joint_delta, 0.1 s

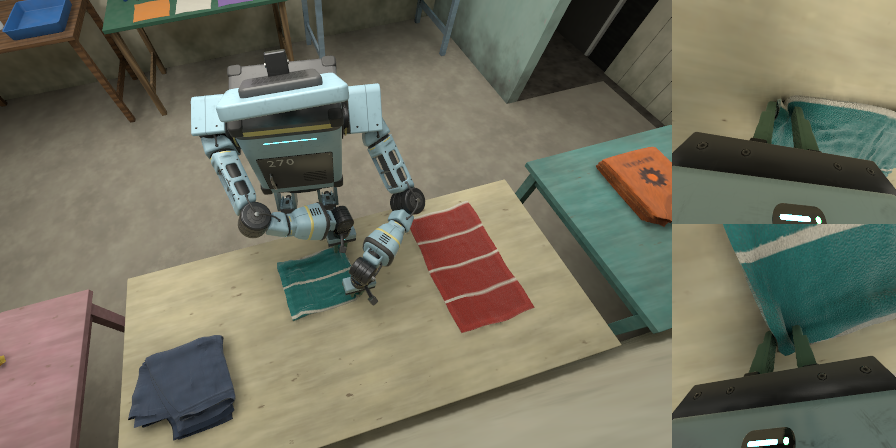R joints 84 -15 -114 83 -110 75 -86, 292 126 817, 9 -8 -99, 18 -98 9, 25. L joints 55 28 -58 84 53 -87 54, 483 168 816, 2 -9 -100, 17 -98 9, 23. Torso joints 502. Base. Camera 864 96 2000, -50 2 -86, 10 99 -4

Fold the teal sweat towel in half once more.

R500501497499501501498495 L499497501495501505497495
